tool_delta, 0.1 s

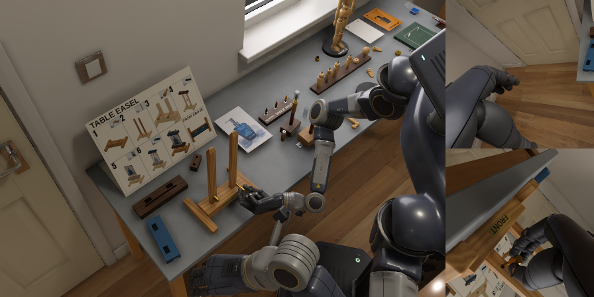R 69 1193 720, -71 -2 70, -69 20 -69, 5, tips 15 37 124, 23 58 125, 6 56 125, -11 42 56, -22 41 51. L 5 840 289, 0 100 0, 98 0 -21, 96, tips 15 12 123, 21 -106 124, 4 -106 125, -13 -107 122, -28 -104 102. Base. Camera 1268, 0 80 60, 100 0 0

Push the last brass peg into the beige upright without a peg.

R499500502500499500495t501513496i499493497m500494497r500500500l501499501 L500500500500500500500 B500500500
